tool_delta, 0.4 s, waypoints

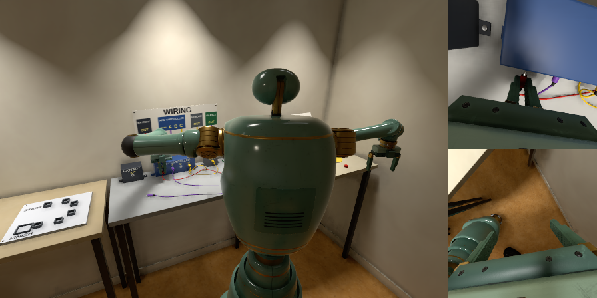R 784 523 1013, 0 100 0, 100 0 -1, 110. L -347 598 1128, 0 100 1, 92 0 40, 11. Base. Camera 646, 0 38 93, 100 0 0

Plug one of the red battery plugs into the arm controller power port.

R500500500 L503501500500500500489 B500500500
